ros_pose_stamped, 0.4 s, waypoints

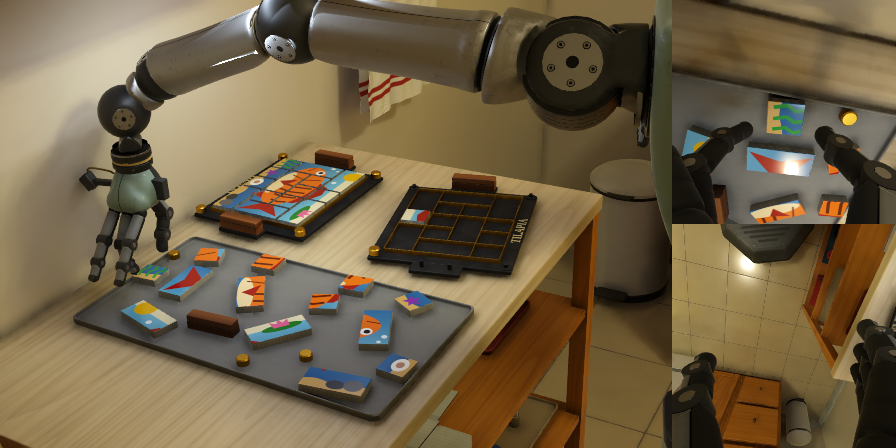R 405 72 1057, 0 0 -100, 0 100 0, 126, tips 0 -75 145, 23 74 147, 0 74 147, -23 74 147. L 207 874 900, -1 -1 -100, 98 -18 -1, 58, tips 0 39 145, 23 -102 130, 0 -37 146, -23 -102 129. Base. Camera -1057 202 1632, 86 25 -45, 25 -97 -6
right_pose: {position: {x: 0.4045, y: 0.0721, z: 1.0568}, orientation: {x: 0.000, y: -1.000, z: 0.001, w: 0.001}}
right_gripper: {position: 0.1261}
right_thumb: {thumb_x: 0.0000, thumb_y: -0.0753, thumb_z: 0.1451}
right_index: {index_x: 0.0230, index_y: 0.0736, index_z: 0.1467}
right_middle: {middle_x: 0.0000, middle_y: 0.0736, middle_z: 0.1467}
right_ring: {ring_x: -0.0230, ring_y: 0.0736, ring_z: 0.1467}
left_pose: {position: {x: 0.2066, y: 0.8735, z: 0.9005}, orientation: {x: -0.769, y: -0.639, z: 0.008, w: 0.001}}
left_gripper: {position: 0.0582}
left_thumb: {thumb_x: 0.0000, thumb_y: 0.0388, thumb_z: 0.1447}
left_index: {index_x: 0.0230, index_y: -0.1020, index_z: 0.1295}
left_middle: {middle_x: 0.0000, middle_y: -0.0370, middle_z: 0.1461}
left_ring: {ring_x: -0.0230, ring_y: -0.1022, ring_z: 0.1291}
base: {forward: 0.0000, left: 0.0000, turn_left: 0.000}

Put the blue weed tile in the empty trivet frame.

right_pose: {position: {x: 0.4044, y: 0.0724, z: 1.0567}, orientation: {x: 0.000, y: -1.000, z: 0.001, w: 0.000}}
left_pose: {position: {x: 0.2056, y: 0.8724, z: 0.9006}, orientation: {x: -0.769, y: -0.639, z: 0.008, w: 0.001}}
left_gripper: {position: 0.0594}
left_thumb: {thumb_x: 0.0000, thumb_y: 0.0397, thumb_z: 0.1447}
left_index: {index_x: 0.0230, index_y: -0.1023, index_z: 0.1293}
left_middle: {middle_x: 0.0000, middle_y: -0.0373, middle_z: 0.1461}
left_ring: {ring_x: -0.0230, ring_y: -0.1017, ring_z: 0.1297}
base: {forward: 0.0001, left: -0.0001, turn_left: 0.000}
